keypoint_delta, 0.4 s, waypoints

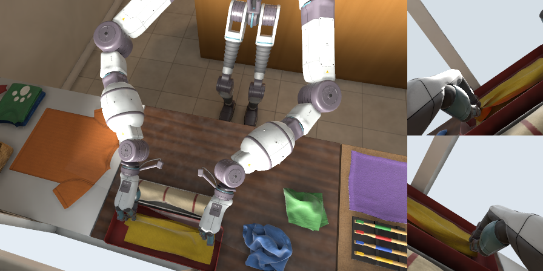R -334 974 161, -11 90 -42, -24 -43 -87, 0, tips 21 48 154, 31 62 155, 6 59 154. L -50 974 87, -13 90 -41, 29 43 86, 0, tips 20 -46 154, 30 -62 155, 4 -60 154. Base. Camera 1812, -6 89 45, 100 7 0

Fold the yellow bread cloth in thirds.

R502501508488479458489472462t504534486i498480491m501492496 L504497508487482463488476466t505467486i498521491m502509495
